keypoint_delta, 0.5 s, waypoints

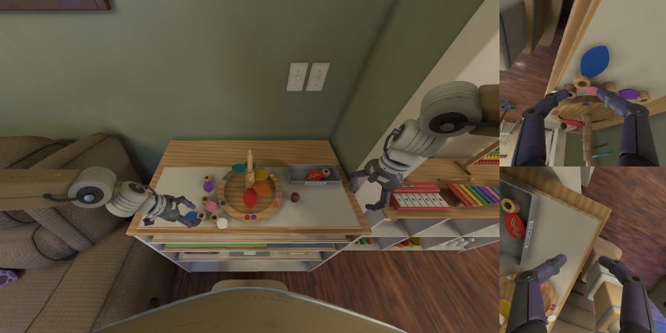R 352 459 274, 0 100 0, 36 0 -93, 50, tips 0 -34 146, 0 33 147. L -199 567 270, 43 87 25, -50 0 87, 43, tips 0 30 146, 0 -30 147. Base. Head 0 49. Camera 635, 0 75 66, 100 0 0

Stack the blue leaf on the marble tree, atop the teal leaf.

R500500500499500504502500496t500500500i500500500 L508518505498501504503501496t500500500i500500500 B500500500 E500500
